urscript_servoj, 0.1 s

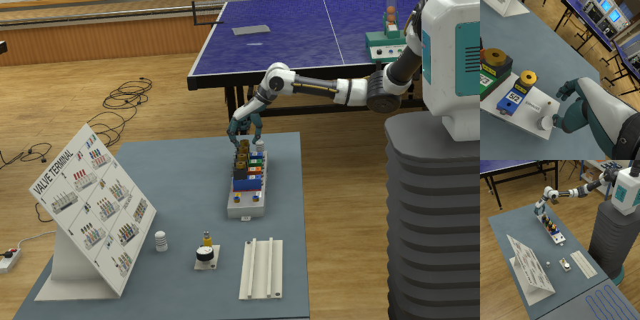R joints 18 40 86 41 -65 -3, 521 -479 74, 1 1 -100, 100 -1 1, 38, tips 12 26 123, 24 79 125, 7 80 125, -10 40 66, -21 39 60. Torso joints 372. Base. Camera 370 1517 795, 8 -93 -36, -99 -6 -9
servoj([0.3083, 0.6964, 1.4934, 0.7136, -1.1378, -0.0458])
rq_move(153)
set_thumb([0.012, 0.026, 0.123])
set_index([0.024, 0.079, 0.125])
set_middle([0.007, 0.080, 0.125])
set_ring([-0.010, 0.040, 0.066])
set_little([-0.021, 0.039, 0.060])
set_torso([0.372])
set_base([0.000, 0.000, 0.0000])

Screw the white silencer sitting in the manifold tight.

servoj([0.2626, 0.7218, 1.5402, 0.7275, -1.1269, -0.0153])
rq_move(129)
set_thumb([0.014, 0.016, 0.124])
set_index([0.024, 0.080, 0.125])
